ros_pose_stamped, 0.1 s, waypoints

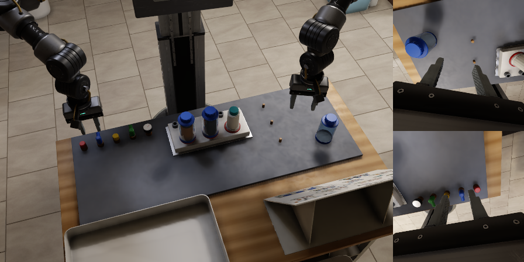R 496 -369 189, 0 0 -100, 10 -100 0, 38. L 533 327 195, -1 0 -100, -29 -96 0, 58. Base. Camera 1305 -131 1200, -59 8 -81, 16 99 -3
right_pose: {position: {x: 0.4958, y: -0.3692, z: 0.1887}, orientation: {x: 0.999, y: 0.049, z: 0.001, w: 0.002}}
right_gripper: {position: 0.0380}
left_pose: {position: {x: 0.5329, y: 0.3273, z: 0.1949}, orientation: {x: 0.989, y: -0.149, z: -0.003, w: 0.000}}
left_gripper: {position: 0.0577}
base: {forward: 0.0000, left: 0.0000, turn_left: 0.000}

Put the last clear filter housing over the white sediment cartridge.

right_pose: {position: {x: 0.4955, y: -0.3690, z: 0.1888}, orientation: {x: 0.999, y: 0.049, z: 0.001, w: 0.002}}
left_pose: {position: {x: 0.5488, y: 0.4122, z: 0.1697}, orientation: {x: 1.000, y: 0.006, z: -0.001, w: 0.000}}
base: {forward: 0.0005, left: 0.0000, turn_left: 0.001}
